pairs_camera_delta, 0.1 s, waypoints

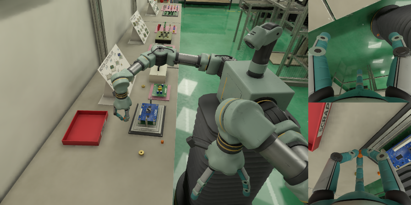R -165 87 1084, -1 79 61, 100 -5 8, 8, tips 0 -11 146, 12 6 146, -11 6 146. L 176 220 560, -1 79 61, -7 -61 79, 142, tips 0 82 147, 71 -41 147, -71 -41 147. Base. Camera 823, 1 -79 -61

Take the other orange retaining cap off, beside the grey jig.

R: position x=-25 y=+65 z=+3 rotation rx=+0.0 ry=+0.3 rz=+0.9 grip=-2 thumb thumb_x=+0 thumb_y=+18 thumb_z=-11 index index_x=-24 index_y=-14 index_z=-17 middle middle_x=+23 middle_y=-12 middle_z=-16 | L: position x=+0 y=+0 z=+0 | base forward=+0 left=+0 turn_left=+0.0
